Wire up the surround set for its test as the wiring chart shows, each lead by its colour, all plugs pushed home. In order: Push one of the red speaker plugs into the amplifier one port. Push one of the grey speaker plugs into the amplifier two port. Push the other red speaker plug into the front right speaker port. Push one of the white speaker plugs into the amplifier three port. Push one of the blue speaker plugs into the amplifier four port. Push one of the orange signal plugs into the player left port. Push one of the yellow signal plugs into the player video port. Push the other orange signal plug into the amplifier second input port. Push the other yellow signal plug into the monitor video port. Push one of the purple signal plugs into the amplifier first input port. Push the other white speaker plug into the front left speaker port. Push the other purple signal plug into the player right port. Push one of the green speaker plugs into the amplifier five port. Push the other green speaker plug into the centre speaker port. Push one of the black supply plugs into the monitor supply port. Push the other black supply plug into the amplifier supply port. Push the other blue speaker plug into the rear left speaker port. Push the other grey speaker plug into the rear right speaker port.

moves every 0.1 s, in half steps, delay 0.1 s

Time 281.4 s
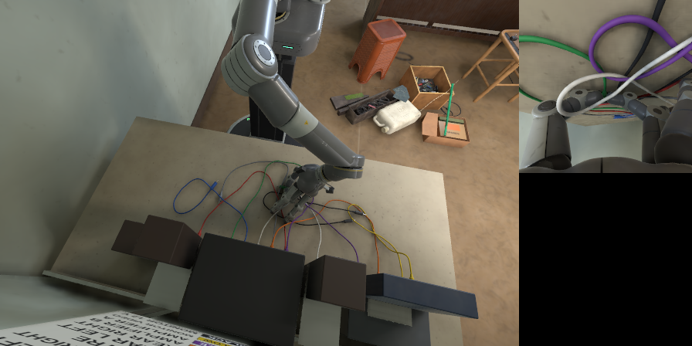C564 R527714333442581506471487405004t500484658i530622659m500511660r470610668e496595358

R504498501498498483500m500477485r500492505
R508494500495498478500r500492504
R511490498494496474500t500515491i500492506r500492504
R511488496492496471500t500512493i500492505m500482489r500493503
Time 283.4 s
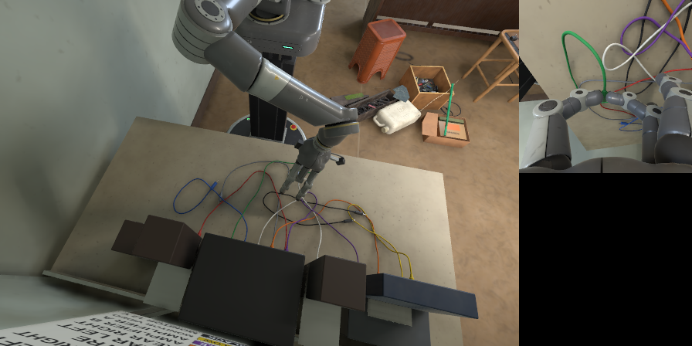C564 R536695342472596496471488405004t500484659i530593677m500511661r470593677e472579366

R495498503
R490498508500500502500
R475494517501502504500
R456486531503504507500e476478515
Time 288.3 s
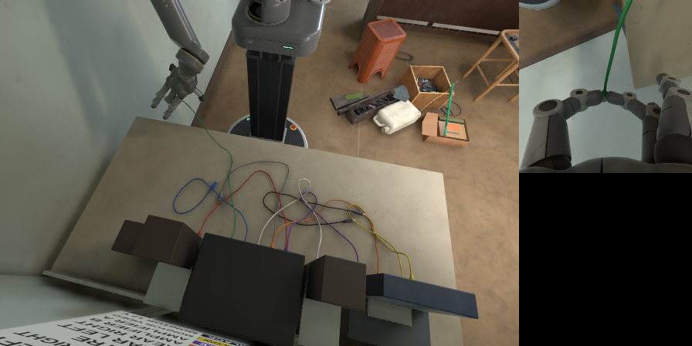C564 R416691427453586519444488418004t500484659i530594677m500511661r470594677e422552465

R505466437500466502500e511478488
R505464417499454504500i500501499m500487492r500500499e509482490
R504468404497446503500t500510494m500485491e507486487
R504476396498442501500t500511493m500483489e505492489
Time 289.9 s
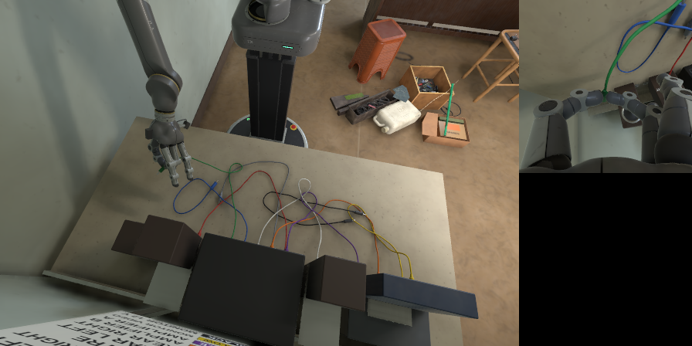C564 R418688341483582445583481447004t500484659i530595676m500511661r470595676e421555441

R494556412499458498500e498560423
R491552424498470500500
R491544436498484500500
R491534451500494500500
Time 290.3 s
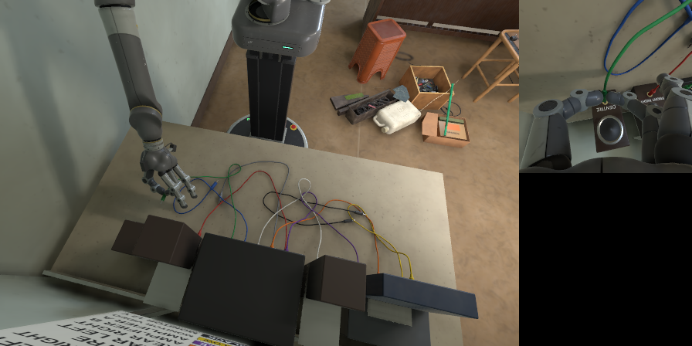C564 R418699321503581441595479476004t500484659i530595676m500511661r470595676e421566423

R492524463500498500500
R493514476
R496508489t500514491i500499501m500479486r500499500
R499502496t500510493i500497501m500484490r500498501
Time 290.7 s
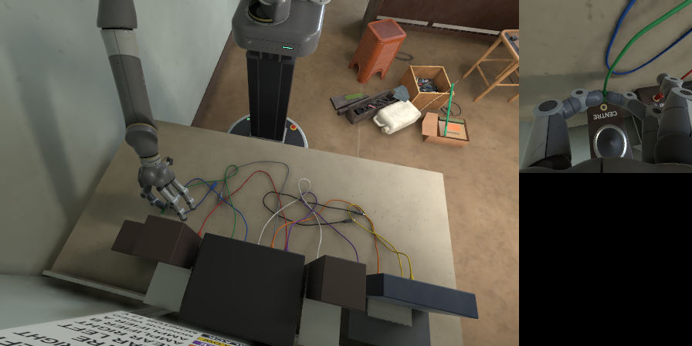C564 R417705312505581441596479479004t500484659i530595676m500511661r470595676e422573415

Rt500508495m500488493r500498501
Ri500499500r500499500
Rr500501500
Ri500507497r500508496
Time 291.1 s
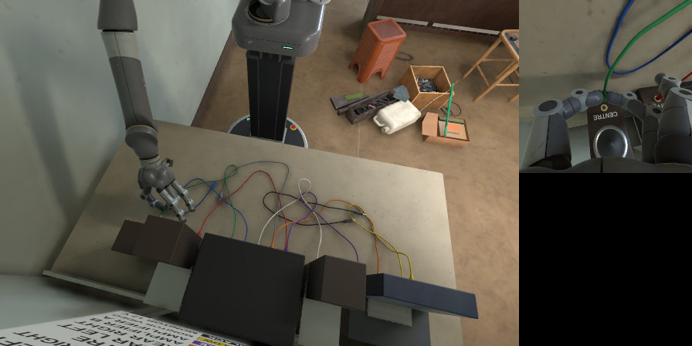C564 R416706311505581441596479479004t500484659i530592677m500511661r470592677e422574414

R500500500i500514493r500514493
Ri500514493r500513493
Ri500513492r500513492
Ri500513492r500513492
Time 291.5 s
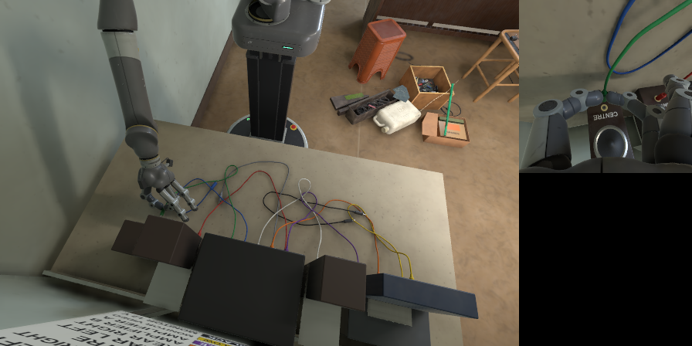C564 R416706311505581441596479479004t500484659i530603672m500511661r470604672e422574414

Ri500513491r500513491
Ri500511492r500512491
Ri500509492r500509492
Ri500507494r500507494
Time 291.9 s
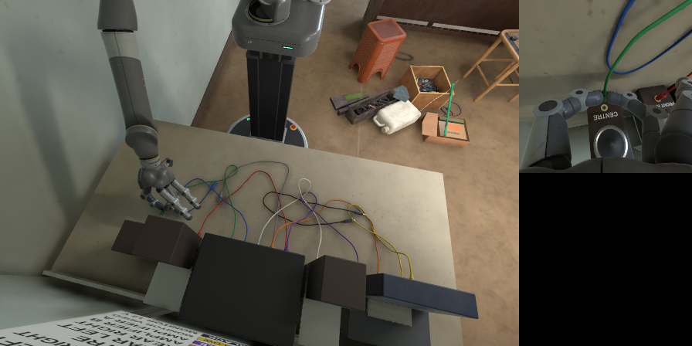C564 R416706311505581441596479479004t500484659i530619661m500511661r470621661e422574414

hold
hold
R499500494
R497498487
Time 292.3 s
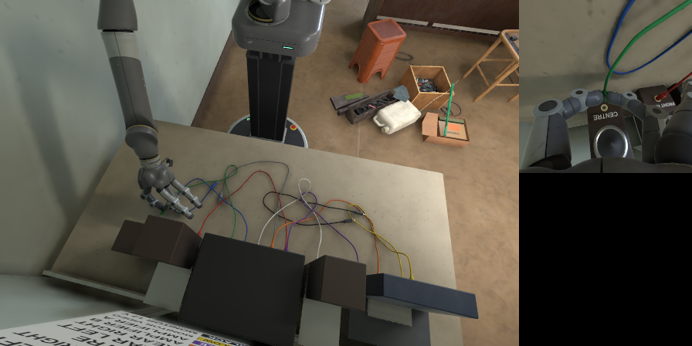C564 R416706311505581441595479479004t500484659i530625656m500511661r470626656e422574414

R494498474502498500500
R494496464504496499500
R496496464
R494498474
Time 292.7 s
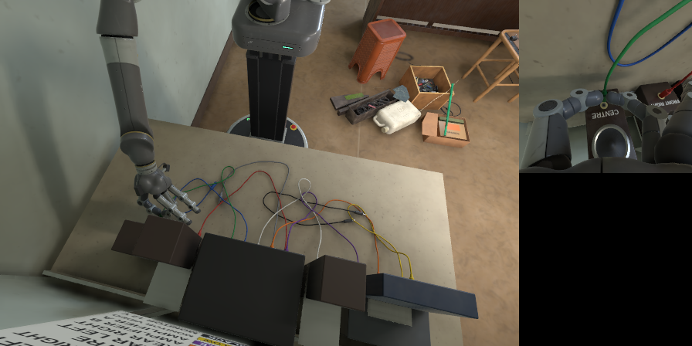C564 R415705305506582443596479480004t500484659i530625656m500511661r470626656e425574409

R495500485
R497500493
hold
hold
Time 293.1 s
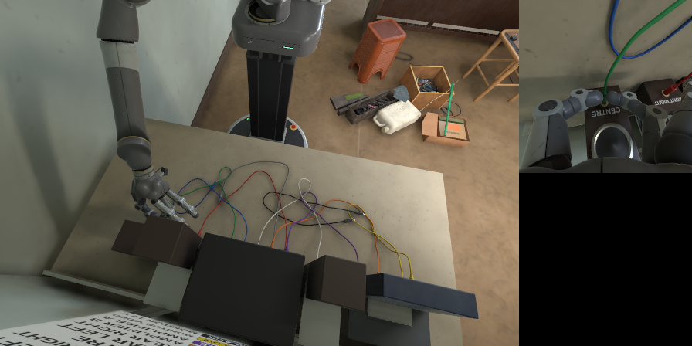C564 R414705302506582443596479480004t500484659i530625656m500511661r470626656e427575405

R500500500
hold
R500500498
R499500496
R499500494
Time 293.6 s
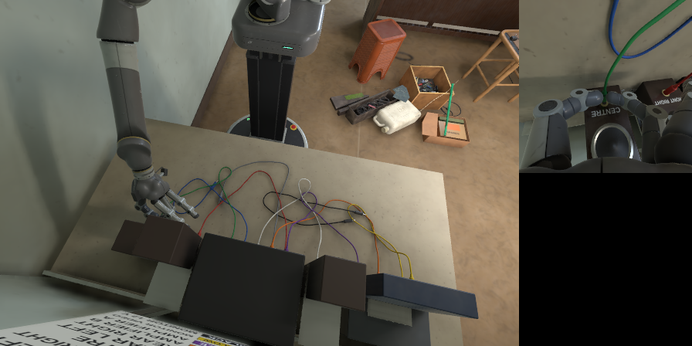C564 R414705302506582443596479480004t500484659i530625656m500511661r470626656e427575405

R498498491500498500500
R496498489
R496498489500496500500
R496500489
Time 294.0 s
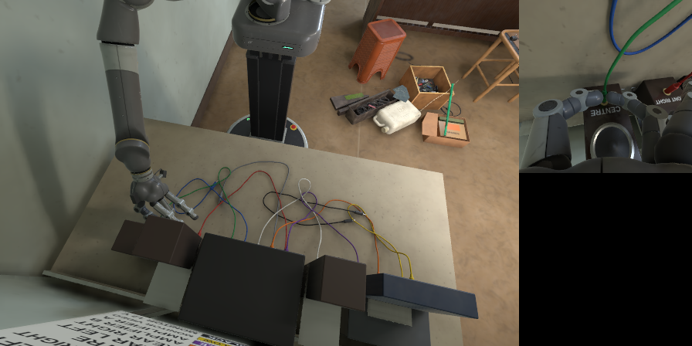C564 R414705300507582443596479481004t500484659i530625656m500511661r470626656e428576404

R497500487500496502500
R498498489
R499498494
hold
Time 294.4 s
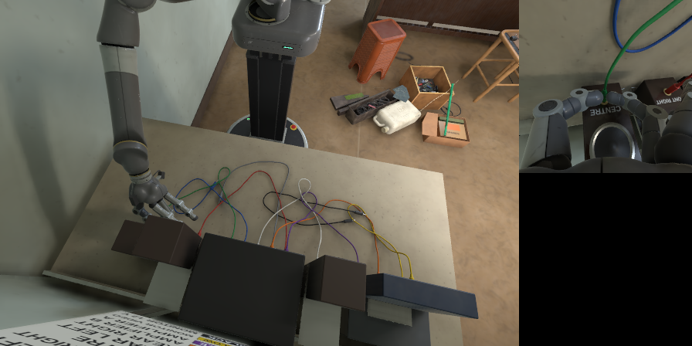C564 R414705299508582443596479484004t500484659i530625656m500511661r470626656e428577403

hold
hold
hold
hold
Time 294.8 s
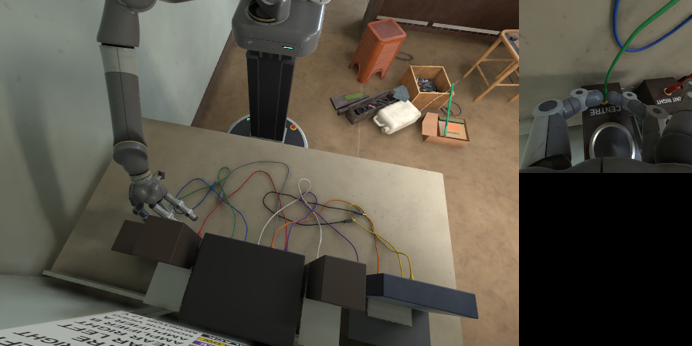C564 R414705298508582443596479484004t500484659i530625656m500511661r470626656e428577403

Ri500501499r500501499
R499500498t500504498i500501500m500494497
R498502500t500499500i500499500m500500501r500499500
Rt500498500i500499501m500502500
R500502502496498501500t500496500m500503500
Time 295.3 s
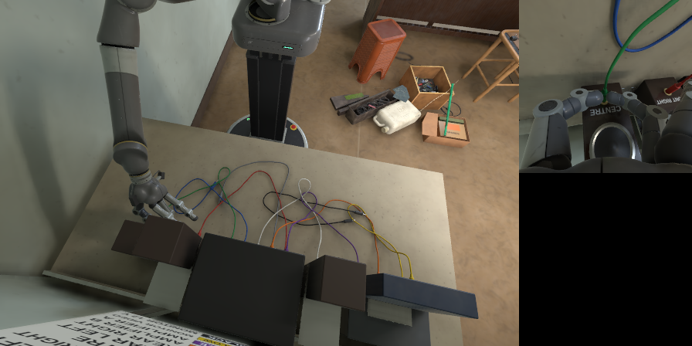C564 R414705298508582443597479484004t500484658i530625656m500511661r470625657e428577403

R501506502491496502500t500495500m500504499r500503497
R503508505485494501500m500506500
R503508505483492502500t500499499m500505499r500505496
R501506504481492502500m500503500e460562566
